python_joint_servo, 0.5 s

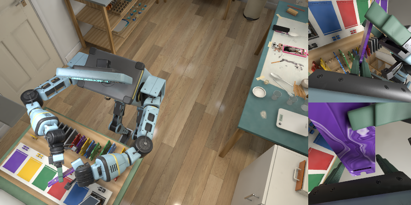R joints 125 25 -88 93 54 -51 -59, 672 -1 248, 75 43 -51, 22 56 80, 94. L joints 121 17 -67 56 114 -99 15, 590 59 254, -22 -55 -80, -45 -67 59, 5. Torso joints 399. Base. Camera 726 548 1417, -47 -21 -86, -38 92 -1
right.servo_j([2.189, 0.433, -1.542, 1.621, 0.940, -0.888, -1.024])
right.gripper.move(0.094)
left.servo_j([2.109, 0.304, -1.165, 0.982, 1.996, -1.723, 0.268])
left.gripper.move(0.005)
torso.move(0.399)
base.move(0.000, 0.000, 0.000)

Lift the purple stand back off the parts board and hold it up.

right.servo_j([2.188, 0.432, -1.541, 1.621, 0.939, -0.887, -1.023])
right.gripper.move(0.071)
left.servo_j([2.109, 0.303, -1.165, 0.981, 1.996, -1.724, 0.267])
left.gripper.move(0.030)
